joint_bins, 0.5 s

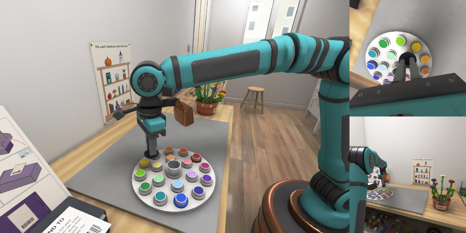R joints -38 20 80 0 80 157, 691 490 104, 0 0 -100, 88 -48 0, 12. Camera 414 820 417, 46 -78 -42, -86 -52 2

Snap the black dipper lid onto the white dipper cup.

123 110 156 128 118 133 1
